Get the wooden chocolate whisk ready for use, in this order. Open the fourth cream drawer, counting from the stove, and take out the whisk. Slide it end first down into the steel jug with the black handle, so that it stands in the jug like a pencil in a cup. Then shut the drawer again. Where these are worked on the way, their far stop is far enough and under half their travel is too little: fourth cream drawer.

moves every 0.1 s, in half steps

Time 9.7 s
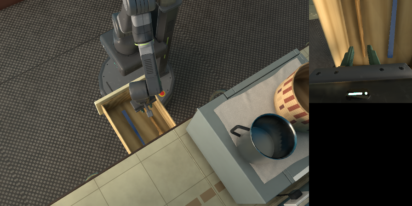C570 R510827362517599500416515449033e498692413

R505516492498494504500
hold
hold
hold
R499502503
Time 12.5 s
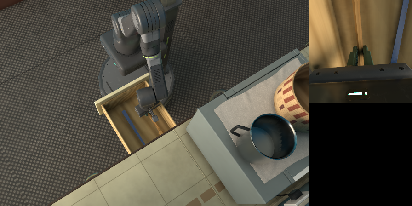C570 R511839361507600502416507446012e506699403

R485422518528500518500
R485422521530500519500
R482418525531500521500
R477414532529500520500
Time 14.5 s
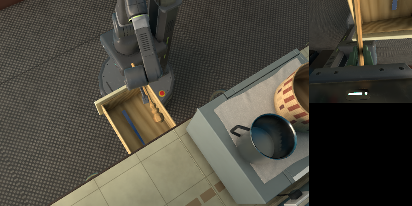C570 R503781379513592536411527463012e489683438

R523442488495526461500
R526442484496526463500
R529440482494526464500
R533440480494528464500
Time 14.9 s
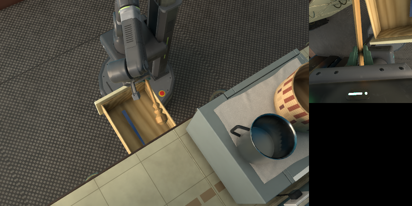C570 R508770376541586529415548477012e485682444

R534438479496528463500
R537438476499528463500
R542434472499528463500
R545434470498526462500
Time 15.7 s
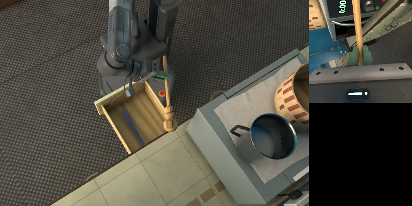C570 R529737362590544500456590505012e483681451

R549418461502518457500
R548414459502518457500
R546410460501516455500
R543410460501514455500
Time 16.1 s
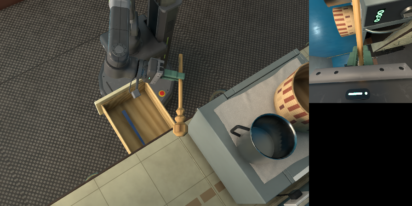C570 R540717353599513489488599510012e483681450

R541406459504514456500
R539404460506514456500
R536402459506512456500
R533400459508510455500
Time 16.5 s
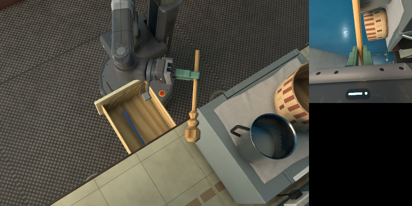C570 R548695343596481480522596515012e483681447

R529400459511508456500
R527402460514506457500
R526406458516504457500
R526408461520500460500
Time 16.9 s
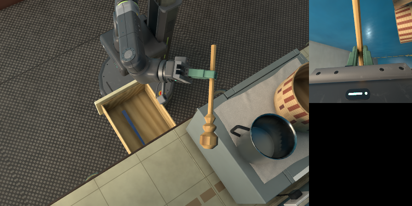C570 R554675335586458473549584523012e485682442

R526416461524496462500
R527424463528492465500
R529434466531486470500
R528442469531484474500
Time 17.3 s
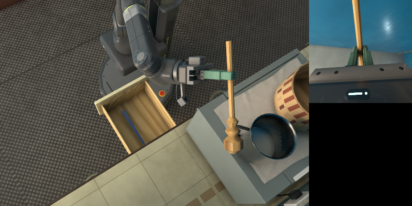C570 R561656326575442467566559546012e487683435

R528454469533482478500
R529462471534478479500
R526470470535478484500
R525476471534478486500
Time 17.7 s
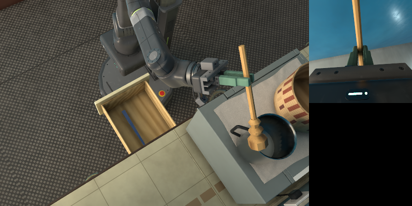C570 R567648318572442463563534570012e491685429

R522482470535478488500
R522484470535476488500
R518488472533478489500
R514490477530482491500
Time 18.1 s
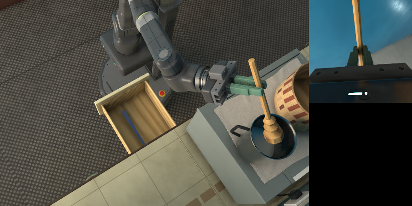C570 R572645312575446461551509585012e494687423

R511492484522488494500
R508496490514492496500
R502500496
hold
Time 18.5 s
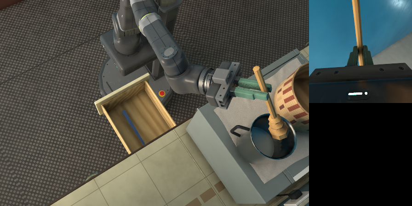C570 R574644310575448460547500588012e495688420

R497500502499500498500
hold
hold
R499500503
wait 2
R499500505
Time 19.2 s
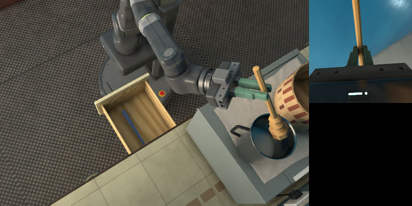C570 R574644310575448460547500588012e495689420

hold
hold
R498500501
hold
R503514498502500503500
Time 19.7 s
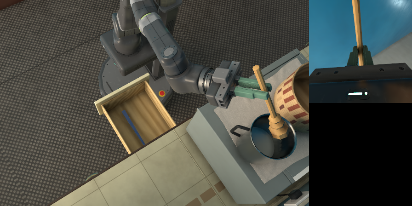C570 R574644310575448460547500588012e495688420

R513540494506500510500
R522564489509500515500
R527578486510500520500
R528586485511500522500
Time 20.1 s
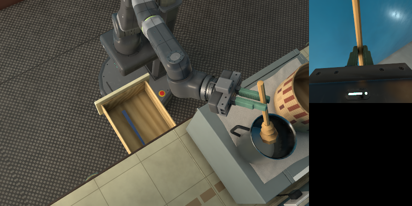C570 R579659307581461457547500588012e496689420

R529586487511500522500
R524578490510500520500
R518566491509500515500
R511550495506500510500
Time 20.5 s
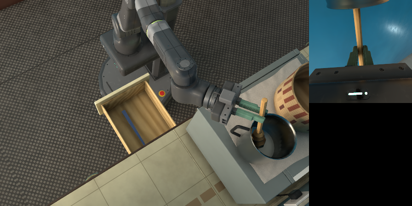C570 R584673304586475455547500588012e498689419

R503536498
R498520501
R498510501500500500500
hold
hold
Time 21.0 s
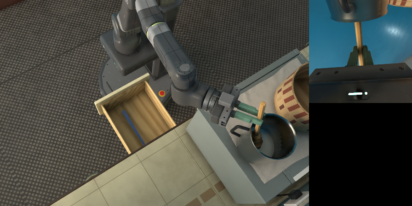C570 R584678304586477454547500588012e498690419

hold
R498502501501500502528
hold
hold
R499502503
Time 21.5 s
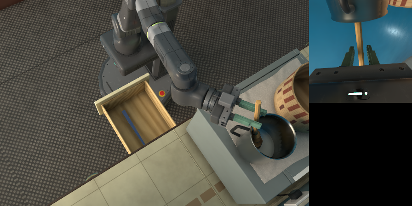C570 R584679304586477454547500588040e498690419

hold
hold
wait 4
R497502499
hold
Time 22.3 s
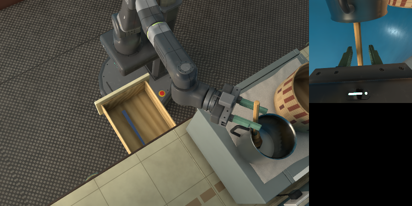C570 R585679304586478454547500588040e498690419

hold
hold
R473496517
R445494533
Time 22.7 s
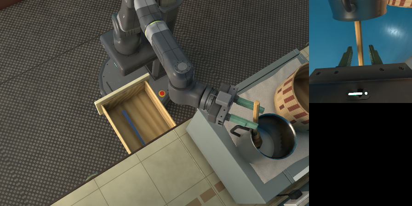C570 R581678306586478454547500588040e497689420

R425502546494504501500
R417520548488510503500
R420540546480518502500
R430556542475522506500
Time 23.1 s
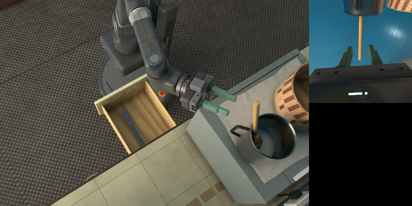C570 R564684316582474448556511582040e489684434

R435566539474524507500
R435570539474524507500
R433572540477524509500
R433574540480526510494
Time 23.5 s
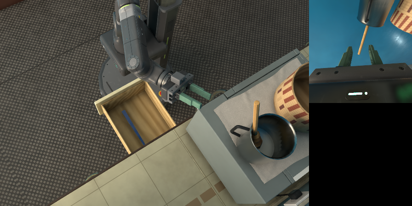C570 R549699325573468439569528567040e485682443

R433576540485526509500
R435578539487524510488
R436578541489520509500
R436578541492518510495
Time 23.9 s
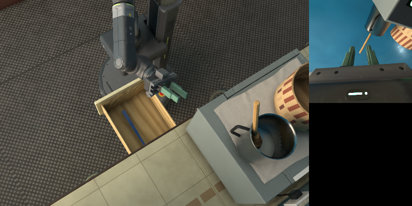C570 R536714332564466431576538553028e483681449

R438580540496518509500
R440580541499516510494
R442580542502512511500
R442582542503510510494
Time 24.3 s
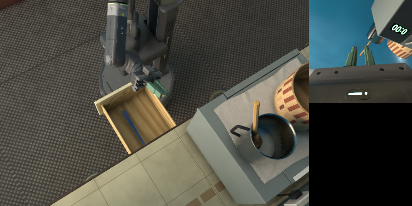C570 R521733343557471423579545542011e482681451

R443584544505508509500
R443584544508506509497
R444584546511506507500
R445584548515504505494
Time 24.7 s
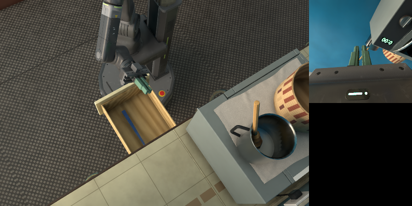C570 R508751353554479419578547540000e479681447

R445584548518502503500
R446584549521502504500
R447584551523502503500
R445584552524500502500
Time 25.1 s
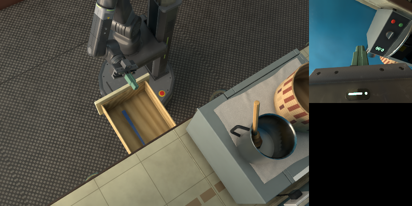C570 R496769365553493416578542546000e473683441

R444584555527500498500
R445582556528502497500
R446582558529504499500
R448582562528504497500
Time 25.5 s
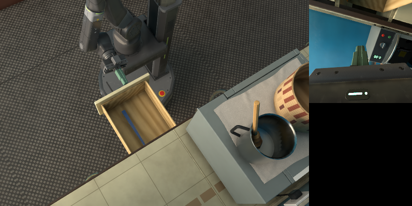C570 R485784376551508415580532551000e459686435

R449582563528504497500
R453586561530504496500
R460592557531506493500
R466598548530504491500
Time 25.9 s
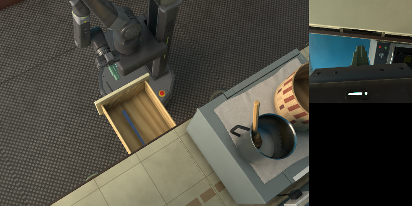C570 R474804390548525416584516552000e436695432

R481596530526502489500
R496588512523502488500
R503568501518500491500
R505546497510498494500
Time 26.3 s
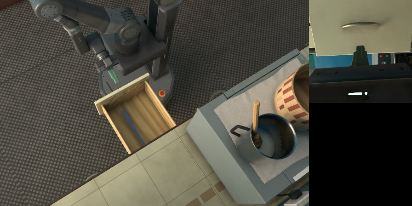C570 R473821393550533420585502553000e414712424

R504524500505500497500
hold
hold
hold
hold
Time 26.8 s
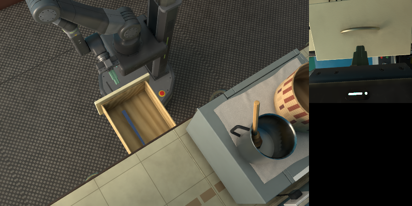C570 R473822393550534420585500553000e412716422

R502502499
hold
R502502499
hold
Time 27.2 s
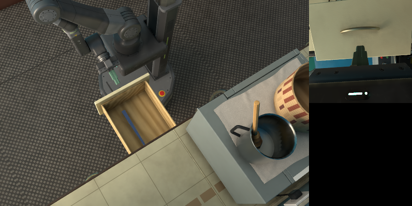C570 R474822392550534420585500553000e412716421

hold
hold
R511510484
R521518466
R531518451
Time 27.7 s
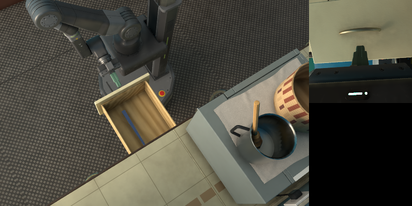C570 R476824389550534420585500553000e412719415

R538512439
R547508427
R553504417
R555502413
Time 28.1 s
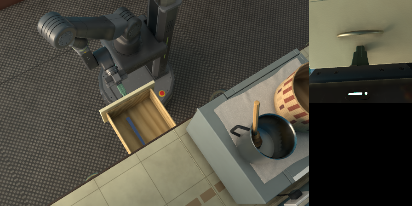C570 R484826375550534420585500553000e429719396

R555502413
R555502413500500500500
R555502413
R555500413
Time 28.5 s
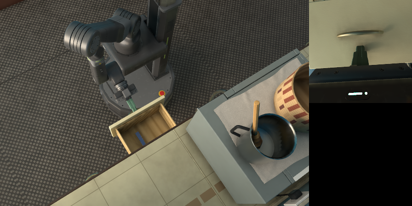C570 R498826354550535421585500553000e453714386

R553500414
R551500415
R551500418
R546500425
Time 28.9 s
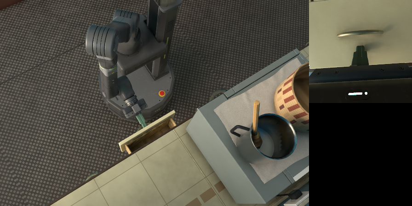C570 R510826335550534421585500553000e470712383

R541502436
R533502450
R524502462
R516500472
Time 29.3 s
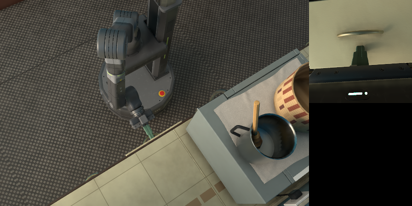C570 R517826324550534421585500553000e477713381

R512500481
R506502491
hold
hold
hold
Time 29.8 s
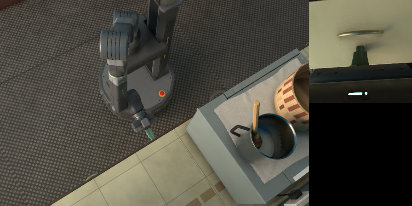C570 R519826320550534421585500553000e479714381

hold
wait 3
R488498519
R476494538500500500526
R467490553
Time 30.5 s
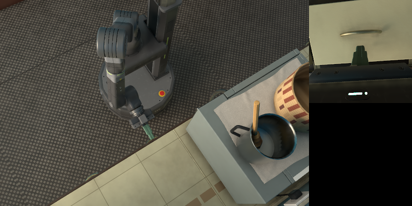C570 R517825324550534420585500553000e476712382

R464488559500500500540
R466490556500500500540
R472492547500500500540
R480494536500500500536
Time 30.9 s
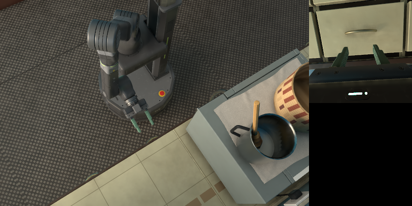C570 R509822336550534420585500553061e470709386

R485496525
R491500512
hold
hold
hold
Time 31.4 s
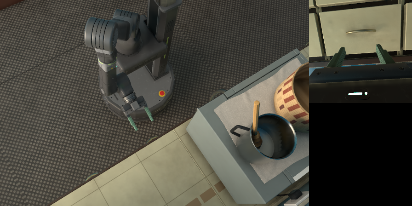C570 R507822339550535420585500553077e468708388

R501500502
hold
hold
hold
hold
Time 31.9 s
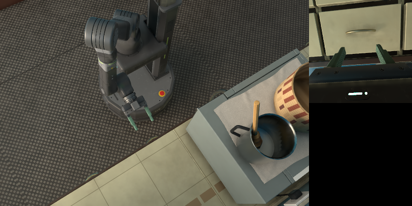C570 R507821339550535420585500553077e468708388

hold
hold
hold
hold
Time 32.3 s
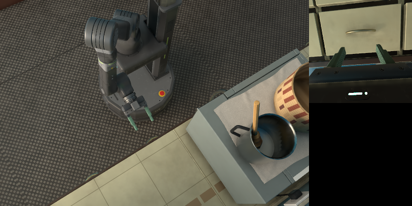C570 R507821339550535420585500553077e468708388

done
